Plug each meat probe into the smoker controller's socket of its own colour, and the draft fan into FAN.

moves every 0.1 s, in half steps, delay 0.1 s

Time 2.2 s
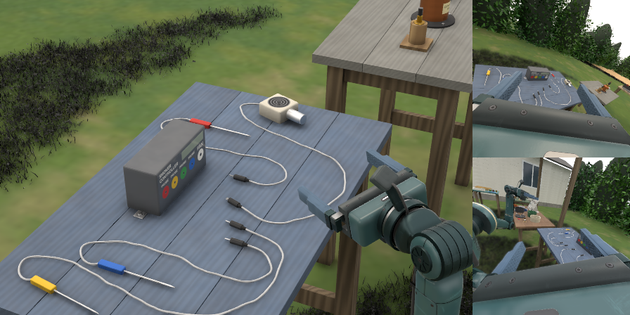C534 R630660588420507441444458572110e708723615 L537661478451507587585481549110e572731427

hold
B505500500
B517500500
B532500500
B547500500
B555500500
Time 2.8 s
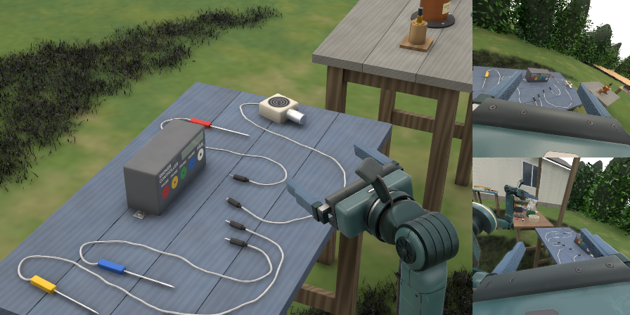C534 R622660597419507441444458572110e701723623 L530661486451507587585481549110e564731436

B558500500
B554500500
B544500500
B529500500
B513500500
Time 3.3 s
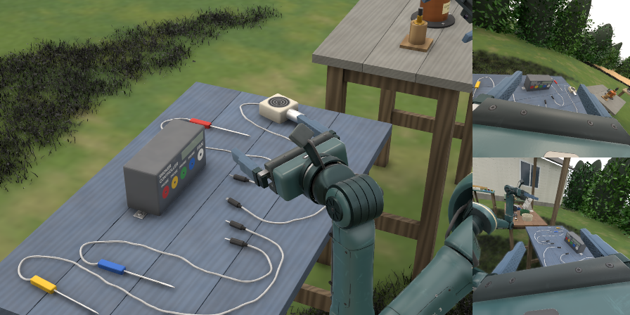C534 R605661616420507441444458572110e684723642 L512661505451508587585481549110e547731454

hold
hold
hold
hold
hold
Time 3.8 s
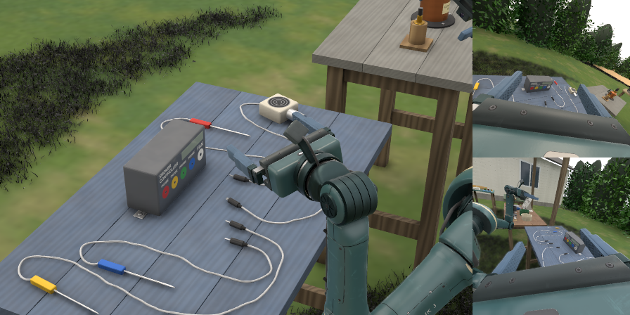C534 R605660616420507441444458571110e683723642 L512661505451507587585481549110e546731455

hold
L499500502
L497502505499500497500
L494506510500502496500
L490510515500502493500e494500510
L487514520500504488500e492504516
L485516528501504487500e491502518
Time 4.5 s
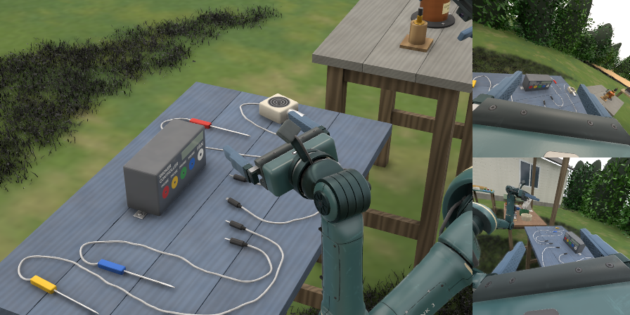C534 R605660616420507441444458572110e683723642 L511662508453509588585478548110e546731455

L482520536501504484500e491502518
L481524542499504483500e489502521
L479526548498506480500e487500525
L481530554497508479500e486500527
L483532562495506478500e484498530
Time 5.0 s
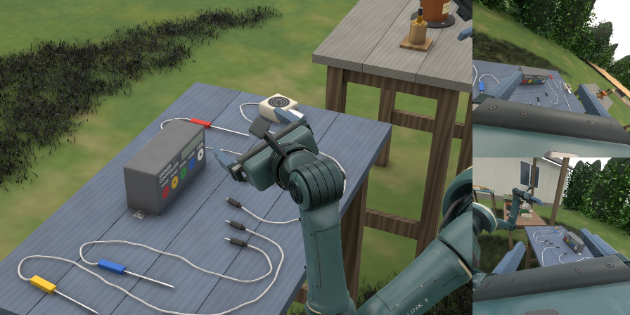C534 R605660616420507441444458572110e683723642 L506668519459517590582464544110e543732461

L484534568493506477500e484498533
L487538574491506476500e482496536
L491540579491506476500e483496539
L494542586490506475500e482494541
L499542589487506475500e482488541
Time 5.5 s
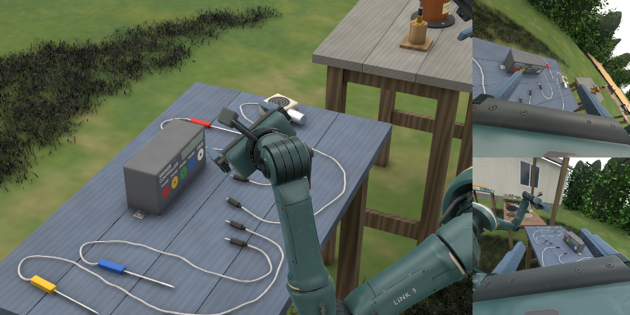C534 R605660616420507441444458572110e683723642 L502679540471533590575449543110e538731472

L505544590483506478500e481484542
L509546591482504479500e483488546
L512548590480502483500
L517548590479502485500
L520548585478500486500e485476543
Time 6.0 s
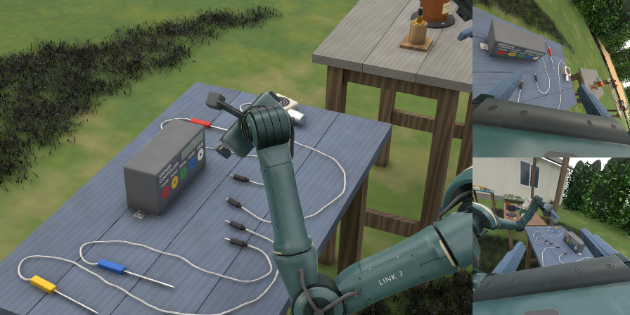C534 R605660616420507441444458572110e683723642 L504691564482552583567444549110e533726484

L522550582476498490500e486474541
L522548575475496494500e486472541
L522548568474494496500e487470539
L519548561475492499500e488468538
L516548554475492503500e491466537
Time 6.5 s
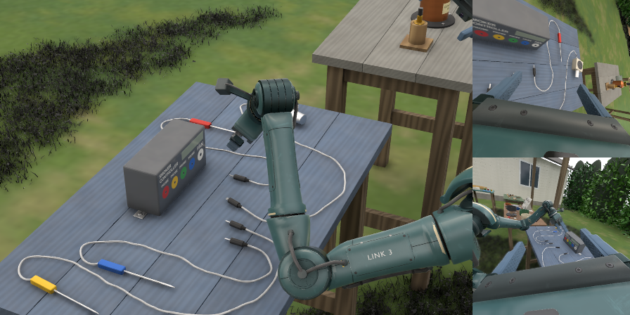C534 R605660616420507441444458572110e683723642 L510704584482571568561453564110e530718494

L514546546475492506500e492466535
L511542540477490507500e493464534
L504538531479488508500e495468530
L500534526479488511500e496466528
L497532520481488512500e497466524
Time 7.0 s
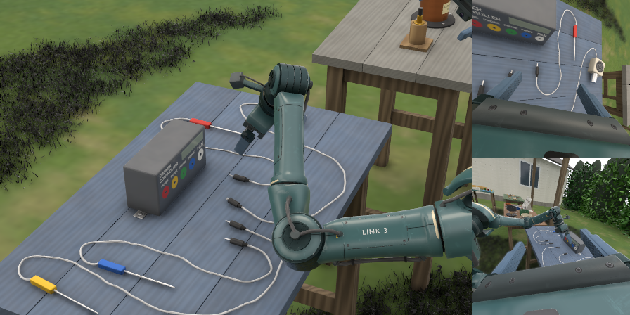C534 R605660616420507441444458572110e683723642 L512714593473581551557471577110e528712501

L492526514483488513500e498468522
L489522510484488514500e498468518
L490518505487488513500e499472516
L487514502490490513500e500478512
L487512502490492513500e500480512
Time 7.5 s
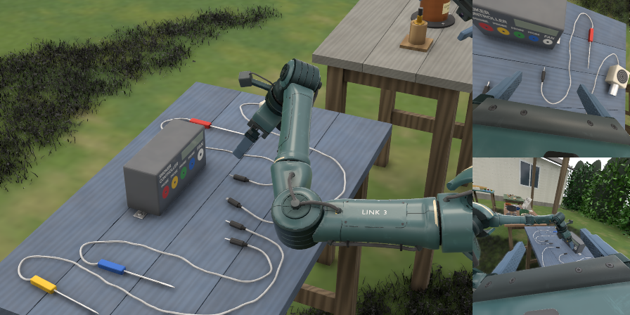C534 R605660616420507441444458572110e683723642 L509720596457583534550490586110e528702507

L487510502491492511500e501482510
L488506500492492509500e502484513
L491504499496494507500e501486503
L494504499497496505500
hold
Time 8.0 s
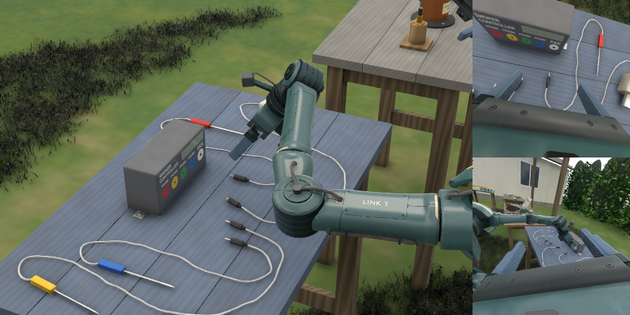C534 R605660616420507441444458571110e684723642 L507722596448581527545499589110e528698510

hold
hold
hold
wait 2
L497512501500500500460
L496524502500502500460
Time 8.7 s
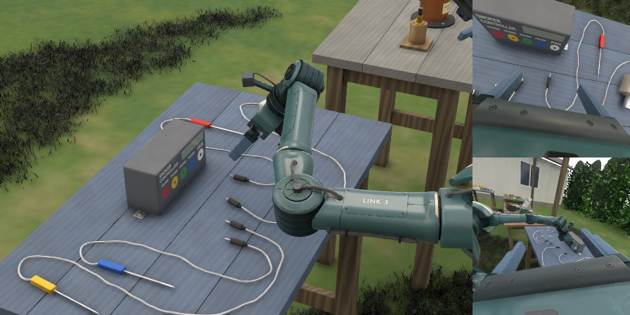C534 R605660616420507441444458572110e684723642 L507723596448581526545500589105e528699510

L496532502500502500460
L496532502500500500460
L496532502499500502460
L498530503500502500460
L498530503500502500460
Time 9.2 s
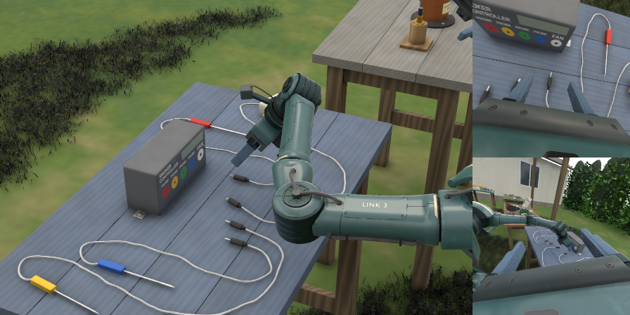C534 R605660616420507441444458572110e684723642 L506730597448581526546500589064e528702509

L496530502
L496532502
L498532503
L496530502500502500500
L498528503
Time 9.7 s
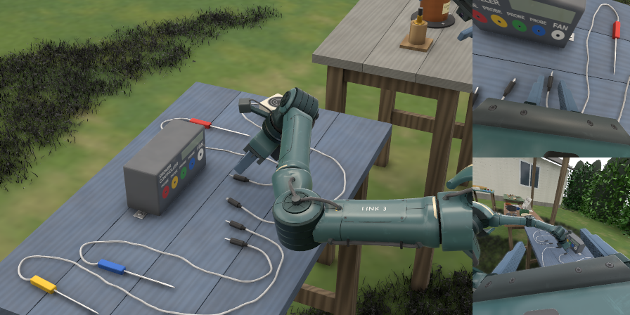C534 R605660616420507441444458572110e684723642 L505739598449581527547500588029e528706509

L499528502
L499526502
L499524502
L500524500
hold
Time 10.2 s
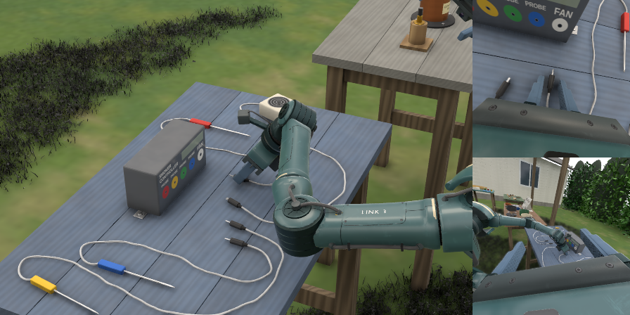C534 R605660616420507441444458572110e684723642 L505746598449581527547500588029e529709508

L500506500
hold
hold
L500504500500500500471
hold
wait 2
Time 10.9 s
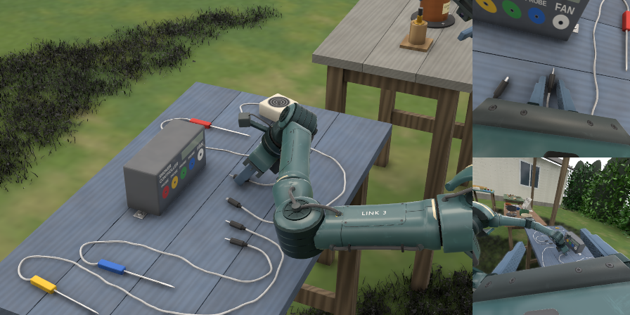C534 R605660616420507441444458571110e684723642 L505746598448581528547500588014e529709508

hold
hold
L497488498
L496460495
L493424493
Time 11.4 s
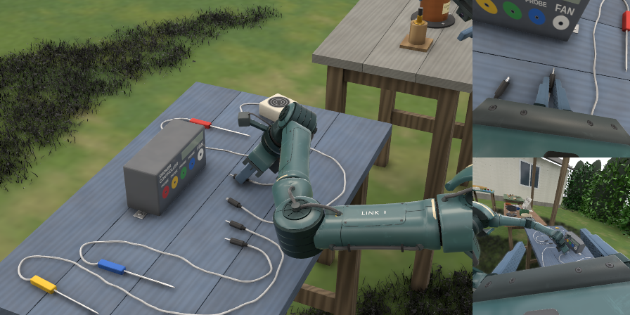C534 R605660616420507441444458572110e684723642 L504743598449581527547500588010e529708508

L492404490
L486398484
L479404473
L466422456
L450450436500498500500
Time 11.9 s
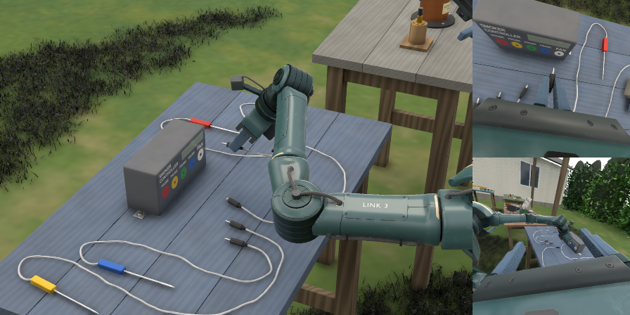C534 R605660616420507441444458572110e684723642 L499719592449581527547500588010e527698505

L440482423500496500500
L438510419500496500500
L439526424500496500500
L442532431500496500500
L453538447
